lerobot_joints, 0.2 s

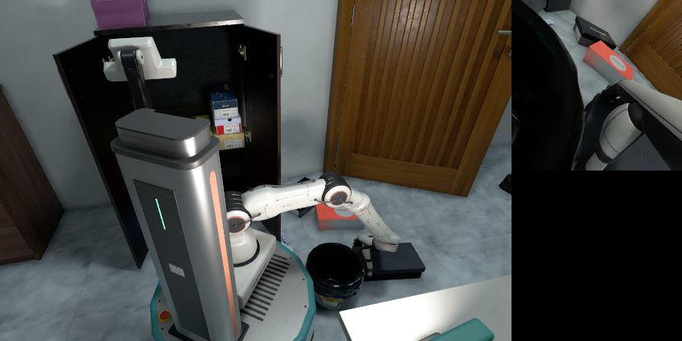R joints 54 78 67 -113 -52 68, 524 -424 70, -4 -2 -100, 88 48 -4, 136, tips 21 -23 170, 31 155 172, 6 153 177, -17 152 172, -39 149 145. Torso joints 25. Base. Camera -603 -446 1315, 73 39 -56, 44 -90 -5
{"j1.pos": 53.8, "j2.pos": 78.0, "j3.pos": 67.1, "j4.pos": -112.5, "j5.pos": -51.6, "j6.pos": 68.3, "grip.pos": 100, "thumb_x.pos": 21.0, "thumb_y.pos": -23.2, "thumb_z.pos": 170.4, "index_x.pos": 30.5, "index_y.pos": 155.1, "index_z.pos": 172.0, "middle_x.pos": 6.5, "middle_y.pos": 153.0, "middle_z.pos": 177.1, "ring_x.pos": -17.0, "ring_y.pos": 152.3, "ring_z.pos": 172.0, "little_x.pos": -39.1, "little_y.pos": 148.7, "little_z.pos": 144.8, "t1.pos": 25.3, "forward.pos": 0.0, "left.pos": 0.0, "turn_left.pos": 0.0}

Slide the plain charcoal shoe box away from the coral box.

{"j1.pos": 57.2, "j2.pos": 80.2, "j3.pos": 62.6, "j4.pos": -116.5, "j5.pos": -58.1, "j6.pos": 68.9, "grip.pos": 100, "thumb_x.pos": 12.5, "thumb_y.pos": -6.2, "thumb_z.pos": 173.5, "index_x.pos": 30.0, "index_y.pos": 139.0, "index_z.pos": 176.7, "middle_x.pos": 7.1, "middle_y.pos": 135.1, "middle_z.pos": 179.0, "ring_x.pos": -16.1, "ring_y.pos": 140.0, "ring_z.pos": 175.0, "little_x.pos": -40.1, "little_y.pos": 144.5, "little_z.pos": 147.0, "t1.pos": 25.0, "forward.pos": -0.3, "left.pos": 0.1, "turn_left.pos": 0.0}
